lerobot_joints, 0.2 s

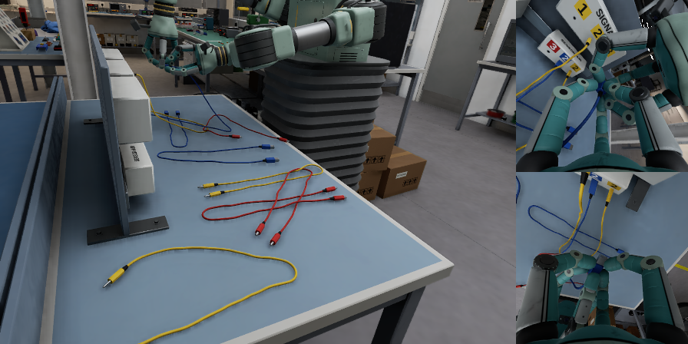R joints 107 16 -108 80 -105 94 -49, 580 -68 185, 10 -2 -99, -14 -99 0, 12, tips 0 -18 132, 10 6 131, -10 7 131. L joints 79 9 -103 118 41 -126 -39, 558 -58 194, 97 -15 -20, 19 -8 98, 16, tips 0 11 147, 14 -8 147, -18 -11 147. Torso joints 399. Base. Camera 766 1017 384, -41 -79 -46, -90 42 8
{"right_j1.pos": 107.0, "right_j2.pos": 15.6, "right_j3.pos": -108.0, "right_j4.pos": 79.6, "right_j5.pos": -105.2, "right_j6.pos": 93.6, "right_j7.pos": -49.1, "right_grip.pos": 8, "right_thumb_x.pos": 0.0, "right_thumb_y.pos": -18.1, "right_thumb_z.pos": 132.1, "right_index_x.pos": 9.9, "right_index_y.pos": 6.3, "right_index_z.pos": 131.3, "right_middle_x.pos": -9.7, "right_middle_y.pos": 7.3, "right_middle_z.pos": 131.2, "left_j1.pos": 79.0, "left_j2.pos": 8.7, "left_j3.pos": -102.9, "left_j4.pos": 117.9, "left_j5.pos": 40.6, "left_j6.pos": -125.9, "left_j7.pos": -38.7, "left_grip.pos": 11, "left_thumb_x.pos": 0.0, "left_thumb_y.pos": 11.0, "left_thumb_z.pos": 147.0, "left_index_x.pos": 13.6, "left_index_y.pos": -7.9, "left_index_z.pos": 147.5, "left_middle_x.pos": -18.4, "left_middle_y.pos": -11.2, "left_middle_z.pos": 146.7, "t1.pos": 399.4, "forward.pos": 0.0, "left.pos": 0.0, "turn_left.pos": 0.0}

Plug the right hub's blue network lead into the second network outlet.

{"right_j1.pos": 107.0, "right_j2.pos": 15.6, "right_j3.pos": -108.0, "right_j4.pos": 79.6, "right_j5.pos": -105.3, "right_j6.pos": 93.5, "right_j7.pos": -49.0, "right_grip.pos": 0, "right_thumb_x.pos": 0.0, "right_thumb_y.pos": -7.4, "right_thumb_z.pos": 124.5, "right_index_x.pos": 10.0, "right_index_y.pos": -0.3, "right_index_z.pos": 129.1, "right_middle_x.pos": -9.7, "right_middle_y.pos": -1.0, "right_middle_z.pos": 128.2, "left_j1.pos": 79.0, "left_j2.pos": 8.7, "left_j3.pos": -102.9, "left_j4.pos": 117.9, "left_j5.pos": 40.6, "left_j6.pos": -125.8, "left_j7.pos": -38.7, "left_grip.pos": 7, "left_thumb_x.pos": 0.0, "left_thumb_y.pos": 9.0, "left_thumb_z.pos": 146.0, "left_index_x.pos": 8.6, "left_index_y.pos": -4.9, "left_index_z.pos": 145.5, "left_middle_x.pos": -15.4, "left_middle_y.pos": -9.2, "left_middle_z.pos": 145.7, "t1.pos": 399.4, "forward.pos": 0.0, "left.pos": 0.0, "turn_left.pos": 0.0}
